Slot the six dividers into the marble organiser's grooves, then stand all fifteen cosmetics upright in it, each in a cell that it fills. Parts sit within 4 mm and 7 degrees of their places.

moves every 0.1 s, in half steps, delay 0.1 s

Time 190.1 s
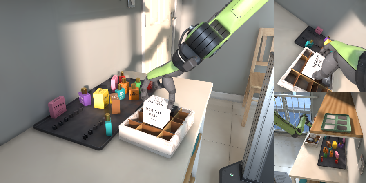C525 R517571380499600506416496553062t515508625i524585625m506585625r490543556e571531431

hold
Rt500512499
R501500497
R502502499
R502504499500498500500
R500506500
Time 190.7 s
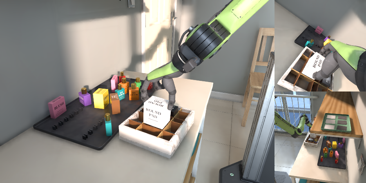C525 R517571380499600506415496553062t515508624i524585625m506585625r490543556e571531431

R500508500
R500510500
R500510500500500500500
hold
R502500499500500500500
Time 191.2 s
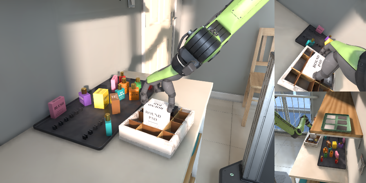C525 R517574380499600505415496553062t515508624i524585625m506585625r490543556e571532432

hold
hold
R501510502
R499522503498500501500
R499528503497500499500
R499528503497500499500
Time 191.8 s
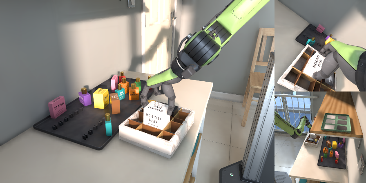C525 R517577381499600504415497553062t515508624i524585625m506585625r490543556e572532432

R499522503
R499518503
R500512500497500499500
R502508499
R500504500
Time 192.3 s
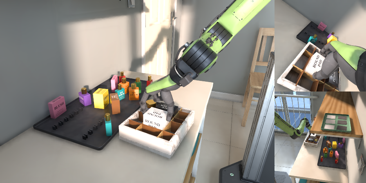C525 R516582381500600503415498553062t515508624i524585625m506585625r490543556e573533432

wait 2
R500500500t500509500i500496500m499496500
R500498500500500500500t500503500i500498500m500499500
R500496500t500499500i500501500m500501500
R500496500t500498500i500502500m500502500
R500494500t500497500i500503500m500503500
R500492500t500498500m500502500
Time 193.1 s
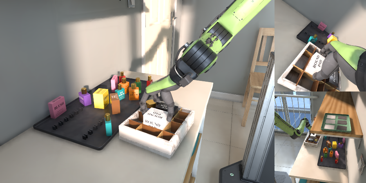C525 R516582381500600503415498553067t515505624i524587625m506587625r490543556e573533432

R500486500501500502500
R502478499503500501500t501500500r500498505
R502468499503500501500r500497506
R498460501503502503500r500497507
R482458504503506503500r500499505
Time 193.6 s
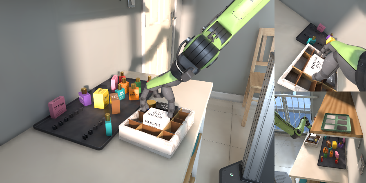C525 R516576381499600504415497553069t515504624i524588625m506589625r490541561e572532432

R464462507503510503500t500504500i500496500m500496500r500500504
R440478513503516501500t500512500i500488500m500488500
R425496518503522501500t500512500i500488500m500488500
R420508522498522501500t500511500i500488500m500488500
R425512524496520502500t500510500i500495500m500495500
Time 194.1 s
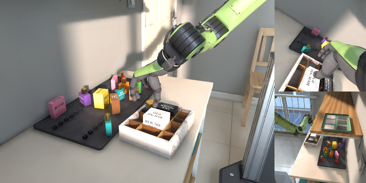C525 R503570384498600507423494564047t515515624i524577625m506577626r490540566e565526425

R444518522496516502500t500502500i500495500m500495500
R462522519496512502500t500503500
R483516512498508501500t500501500i499498500
R495506504t500506499i499497499m500497499r500500499
Rt500501500i500499500m500499500r500500501
